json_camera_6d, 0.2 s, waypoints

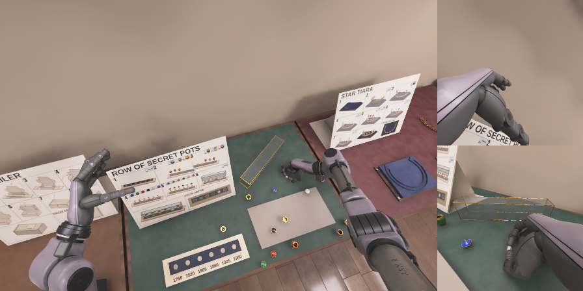R 312 148 927, -45 68 58, -55 -73 41, 1, tips 16 34 108, 22 55 110, 5 44 69, -11 41 61, -27 38 56. L -257 68 503, 73 -52 45, 62 77 -12, 96, tips 15 12 123, 26 -105 124, 5 -106 125, -16 -106 122, -40 -102 103. Base. Head -17 60. Camera 877, 0 -50 -87
{"right": {"position": [0.312, 0.148, 0.927], "rotation": [-0.701, 0.131, -0.701, -0.549, -0.726, 0.414], "gripper": 0.001, "thumb": [0.016, 0.034, 0.108], "index": [0.022, 0.055, 0.110], "middle": [0.005, 0.044, 0.069], "ring": [-0.011, 0.041, 0.061], "little": [-0.027, 0.038, 0.056]}, "left": {"position": [-0.257, 0.068, 0.503], "rotation": [0.285, -0.363, -0.887, 0.621, 0.775, -0.117], "gripper": 0.096, "thumb": [0.015, 0.012, 0.123], "index": [0.026, -0.105, 0.124], "middle": [0.005, -0.106, 0.125], "ring": [-0.016, -0.106, 0.122], "little": [-0.040, -0.102, 0.103]}, "base": [0.000, 0.000, 0.000], "head": [-0.300, 1.050]}

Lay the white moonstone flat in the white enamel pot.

{"right": {"position": [0.312, 0.146, 0.924], "rotation": [-0.701, 0.131, -0.701, -0.549, -0.726, 0.414], "gripper": 0.000, "thumb": [0.016, 0.036, 0.108], "index": [0.022, 0.052, 0.109], "middle": [0.005, 0.044, 0.068], "ring": [-0.011, 0.041, 0.061], "little": [-0.027, 0.038, 0.056]}, "left": {"position": [-0.257, 0.068, 0.503], "rotation": [0.285, -0.363, -0.887, 0.621, 0.775, -0.117], "gripper": 0.096, "thumb": [0.015, 0.012, 0.123], "index": [0.026, -0.105, 0.124], "middle": [0.005, -0.106, 0.125], "ring": [-0.016, -0.106, 0.122], "little": [-0.040, -0.102, 0.103]}, "base": [0.000, 0.000, 0.000], "head": [-0.300, 1.051]}
